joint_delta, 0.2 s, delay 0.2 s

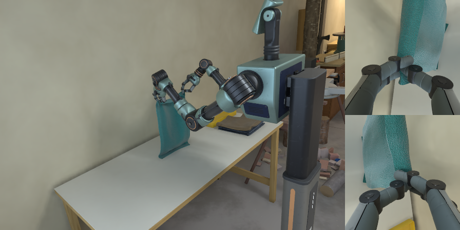R joints 46 -7 88 16 -96 8, 703 -106 412, 56 38 -74, 82 -8 57, 0, tips 0 7 140, 12 -4 143, -12 16 145. L joints 48 -6 86 17 -96 8, 709 110 416, 55 -38 -74, -82 -8 -57, 0, tips 0 4 144, 12 8 142, -12 -7 145. Torso joints 840. Base. Camera -445 1097 876, 68 -64 -35, -71 -70 -10

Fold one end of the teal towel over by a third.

R561493433471570499500t500519485i500483489m500478490 L562494432471571497500t500473481i500514491m500523488 B500500500
